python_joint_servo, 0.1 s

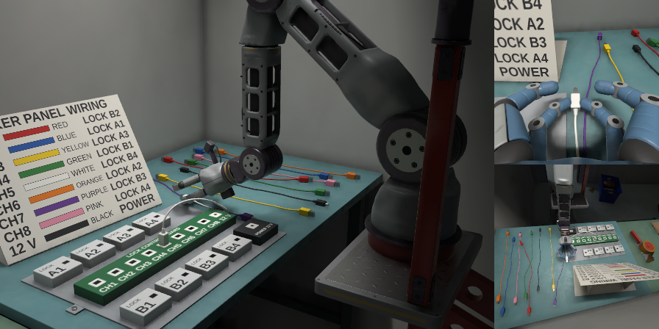R joints 8 46 135 -5 -62 90, 869 -63 27, 87 -5 -49, -6 -100 0, 47, tips 18 -31 131, 18 32 130, -18 11 144, -18 -16 145. Torso joints 391. Base. Camera 50 986 533, 50 -81 -31, -85 -53 1
arm.servo_j([0.139, 0.800, 2.362, -0.081, -1.083, 1.566])
arm.gripper.move(0.047)
arm.move_thumb(0.018, -0.031, 0.131)
arm.move_index(0.018, 0.032, 0.130)
arm.move_middle(-0.018, 0.011, 0.144)
arm.move_ring(-0.018, -0.016, 0.145)
torso.move(0.391)
base.move(0.000, 0.000, 0.000)

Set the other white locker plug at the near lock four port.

arm.servo_j([0.084, 0.681, 2.399, 0.013, -1.009, 1.593])
arm.move_middle(-0.018, -0.001, 0.138)
arm.move_ring(-0.018, -0.002, 0.140)
